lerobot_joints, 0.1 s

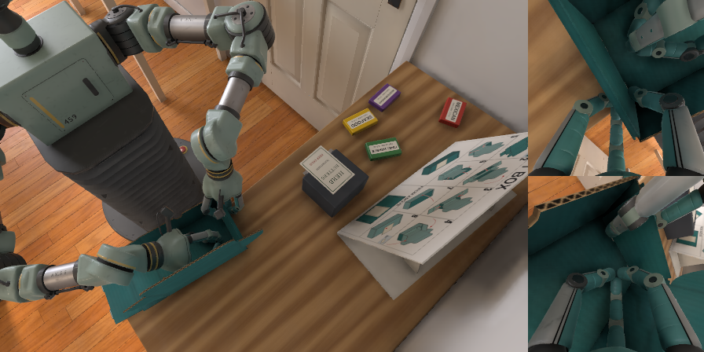R joints 77 25 -75 86 -102 61 -163, 590 50 19, 18 73 -65, 89 16 42, 5, tips 0 -9 146, 10 6 146, -10 6 147. L joints 106 35 -107 99 -104 79 -58, 545 126 19, 16 -19 -97, -16 -97 16, 10, tips 0 28 146, 3 -3 145, -7 -3 142. Torso joints 203. Base. Camera 854 57 804, -37 23 -90, 65 76 -7
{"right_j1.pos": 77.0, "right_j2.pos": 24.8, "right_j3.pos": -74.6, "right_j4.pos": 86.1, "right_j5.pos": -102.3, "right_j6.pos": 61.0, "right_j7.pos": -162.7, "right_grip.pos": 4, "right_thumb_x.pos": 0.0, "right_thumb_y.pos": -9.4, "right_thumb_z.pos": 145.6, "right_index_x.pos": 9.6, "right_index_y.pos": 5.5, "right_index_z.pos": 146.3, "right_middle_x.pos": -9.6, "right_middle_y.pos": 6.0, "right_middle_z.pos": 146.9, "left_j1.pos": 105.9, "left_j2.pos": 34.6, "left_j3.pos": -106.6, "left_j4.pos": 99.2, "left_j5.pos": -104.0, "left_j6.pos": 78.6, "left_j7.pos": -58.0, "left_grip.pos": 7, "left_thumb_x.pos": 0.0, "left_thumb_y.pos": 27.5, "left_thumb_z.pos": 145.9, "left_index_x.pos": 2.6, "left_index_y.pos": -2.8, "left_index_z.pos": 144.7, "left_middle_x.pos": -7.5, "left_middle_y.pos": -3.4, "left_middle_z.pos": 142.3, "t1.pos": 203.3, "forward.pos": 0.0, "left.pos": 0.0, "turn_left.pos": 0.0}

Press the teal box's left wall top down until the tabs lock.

{"right_j1.pos": 76.3, "right_j2.pos": 24.5, "right_j3.pos": -75.4, "right_j4.pos": 85.4, "right_j5.pos": -102.6, "right_j6.pos": 61.2, "right_j7.pos": -162.9, "right_grip.pos": 18, "right_thumb_x.pos": 0.0, "right_thumb_y.pos": -29.1, "right_thumb_z.pos": 152.5, "right_index_x.pos": 9.7, "right_index_y.pos": 5.4, "right_index_z.pos": 146.3, "right_middle_x.pos": -20.5, "right_middle_y.pos": 4.0, "right_middle_z.pos": 149.9, "left_j1.pos": 105.9, "left_j2.pos": 34.8, "left_j3.pos": -106.3, "left_j4.pos": 98.9, "left_j5.pos": -103.5, "left_j6.pos": 78.5, "left_j7.pos": -58.5, "left_grip.pos": 9, "left_thumb_x.pos": 0.0, "left_thumb_y.pos": 29.1, "left_thumb_z.pos": 146.0, "left_index_x.pos": 4.2, "left_index_y.pos": -3.9, "left_index_z.pos": 144.8, "left_middle_x.pos": -9.1, "left_middle_y.pos": -4.4, "left_middle_z.pos": 142.3, "t1.pos": 203.0, "forward.pos": 0.2, "left.pos": 0.0, "turn_left.pos": 0.0}
